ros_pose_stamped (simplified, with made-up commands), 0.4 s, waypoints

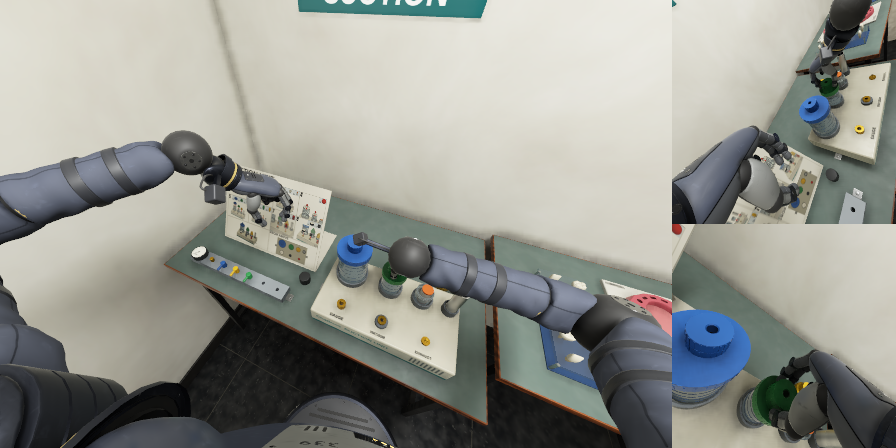R 485 -85 943, 0 0 -100, 96 -29 0, 34, tips 15 22 124, 24 71 125, 6 70 125, -10 43 56, -22 42 51. L 478 239 1081, 0 0 -100, -64 77 0, 34, tips 15 -22 125, 24 -71 125, 7 -71 126, -10 -41 65, -21 -39 60. Base. Camera 126 15 1472, 67 13 -73, 19 -98 0
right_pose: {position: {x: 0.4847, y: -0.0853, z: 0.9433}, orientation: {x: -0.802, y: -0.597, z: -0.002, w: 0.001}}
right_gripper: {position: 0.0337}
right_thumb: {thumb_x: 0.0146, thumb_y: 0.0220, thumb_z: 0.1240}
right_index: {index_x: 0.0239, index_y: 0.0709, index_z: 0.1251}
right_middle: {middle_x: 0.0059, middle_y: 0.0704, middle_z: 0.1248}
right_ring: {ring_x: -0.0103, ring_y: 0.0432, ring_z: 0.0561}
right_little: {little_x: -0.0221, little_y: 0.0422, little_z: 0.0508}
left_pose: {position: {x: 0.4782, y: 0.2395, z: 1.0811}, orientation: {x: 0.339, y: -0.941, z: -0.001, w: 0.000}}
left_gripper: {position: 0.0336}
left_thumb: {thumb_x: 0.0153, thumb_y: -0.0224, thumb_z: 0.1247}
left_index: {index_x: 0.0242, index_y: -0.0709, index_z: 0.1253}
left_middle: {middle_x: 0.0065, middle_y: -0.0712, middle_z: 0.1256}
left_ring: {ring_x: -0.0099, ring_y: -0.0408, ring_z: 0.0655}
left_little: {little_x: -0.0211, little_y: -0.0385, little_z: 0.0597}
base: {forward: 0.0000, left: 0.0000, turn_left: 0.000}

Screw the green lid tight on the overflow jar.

right_pose: {position: {x: 0.4848, y: -0.0854, z: 0.9444}, orientation: {x: -0.781, y: -0.625, z: 0.000, w: 0.000}}
right_gripper: {position: 0.0388}
right_thumb: {thumb_x: 0.0138, thumb_y: 0.0189, thumb_z: 0.1243}
right_index: {index_x: 0.0235, index_y: 0.0741, index_z: 0.1252}
right_middle: {middle_x: 0.0059, middle_y: 0.0732, middle_z: 0.1249}
right_ring: {ring_x: -0.0107, ring_y: 0.0427, ring_z: 0.0559}
right_little: {little_x: -0.0217, little_y: 0.0422, little_z: 0.0507}
left_pose: {position: {x: 0.4799, y: 0.2398, z: 1.0803}, orientation: {x: 0.339, y: -0.941, z: -0.001, w: 0.001}}
left_gripper: {position: 0.0335}
left_thumb: {thumb_x: 0.0154, thumb_y: -0.0224, thumb_z: 0.1247}
left_index: {index_x: 0.0242, index_y: -0.0710, index_z: 0.1253}
left_middle: {middle_x: 0.0065, middle_y: -0.0712, middle_z: 0.1255}
left_ring: {ring_x: -0.0099, ring_y: -0.0404, ring_z: 0.0648}
left_little: {little_x: -0.0208, little_y: -0.0386, little_z: 0.0597}
base: {forward: 0.0001, left: 0.0000, turn_left: 0.000}
